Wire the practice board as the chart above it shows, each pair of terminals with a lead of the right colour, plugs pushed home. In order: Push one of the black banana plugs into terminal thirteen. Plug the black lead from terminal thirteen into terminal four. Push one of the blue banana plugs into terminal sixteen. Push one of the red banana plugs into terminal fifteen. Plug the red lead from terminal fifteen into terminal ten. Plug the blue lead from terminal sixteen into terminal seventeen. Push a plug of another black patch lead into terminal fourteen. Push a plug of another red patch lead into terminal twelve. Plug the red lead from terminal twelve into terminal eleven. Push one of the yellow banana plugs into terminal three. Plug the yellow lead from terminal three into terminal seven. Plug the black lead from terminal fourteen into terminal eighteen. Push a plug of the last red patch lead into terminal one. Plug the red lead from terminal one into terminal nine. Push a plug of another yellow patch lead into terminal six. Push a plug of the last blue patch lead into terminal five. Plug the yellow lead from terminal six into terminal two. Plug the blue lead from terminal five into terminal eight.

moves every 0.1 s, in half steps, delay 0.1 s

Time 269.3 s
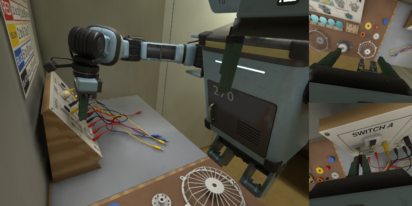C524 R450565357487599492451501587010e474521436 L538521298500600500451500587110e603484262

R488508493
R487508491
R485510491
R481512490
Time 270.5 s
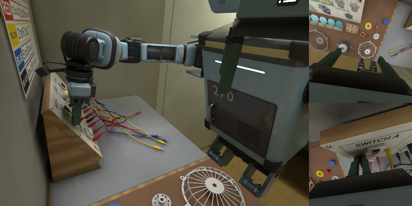C524 R446568354486599491451501587010e474523433 L538521298500600500450500587110e603484262

hold
hold
hold
R501500502500500500510
R501498502500500500507e500492500
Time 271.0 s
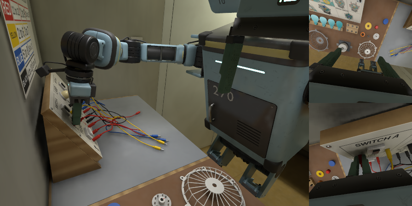C524 R446568354486599491451501587010e474523433 L538521298500600500451500587110e603484262

hold
R500500500
R502502499
R502492501
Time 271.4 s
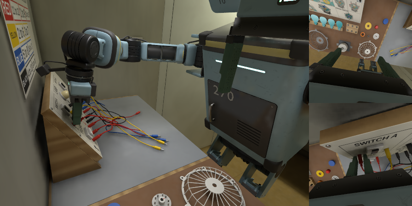C524 R446568355486599491451501587017e474522434 L538521298500600500451500587110e603484262

R505478505500498500500
R514456513501486502500
R523438523499472504505
R528434536495452505500
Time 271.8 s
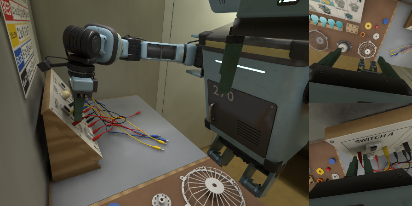C524 R448563356486599491447501585017e474520435 L538521298500600500451500587110e603484262

R532440550491436506500
R535452561491430506500e503490592
R539466568491428506500e509496599
R540480574489428505500
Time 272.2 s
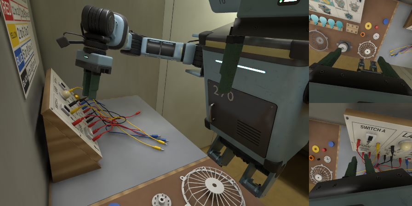C524 R454550366487597479416501554022e474516451 L538521298500600500451500587110e603484262

R539492579488426501500
R538500581489428499500
R538508583489428499500
R538516583489426497500
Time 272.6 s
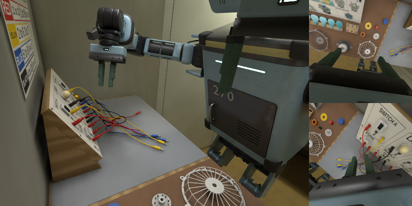C524 R463546383499594466400500503022e478520473 L538521298500600500451500587110e603484262

R536522584488426495500
R536528584490428492500
R534532584490428492500
R534536582491426490500e530506544
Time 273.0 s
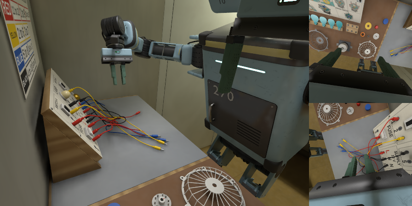C524 R471551401521591463413500451022e486524490 L538521298500600500451500587110e603484262

R532538583493428489500
R529542581493428489500
R529546581495428489500
R529550579496426486500
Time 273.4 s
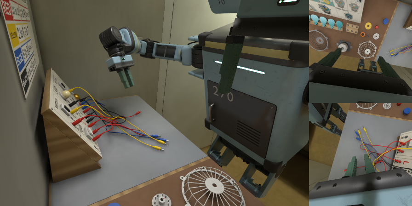C524 R478559419544586475451500413022e493526498 L538521298500600500451500587110e603484262

R525552578498428486500
R522558575501428487500
R519562574501426487500
R516566568503426487500e496512493
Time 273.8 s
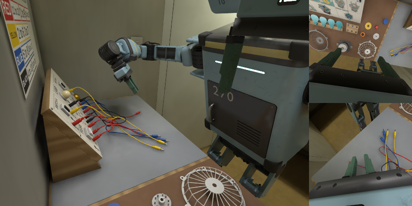C524 R483571437559581503504500400022e494530500 L538521298500600500451500587110e603484262

R512570563505428488500e491500490
R508576554506428490500e485500483
R503578545506430490500e484510477
R498564532506440492500e483514475
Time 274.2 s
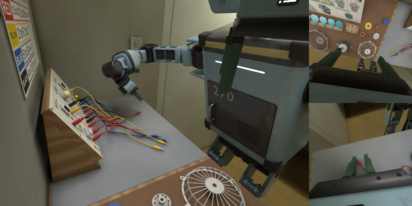C524 R486587451555575537556500417022e492531497 L538521298500600500451500587110e603484262

R497550519507454496500e486516477
R498534509504472499500e490512484
R499520502500488500500e494500491
R500510500e497496495
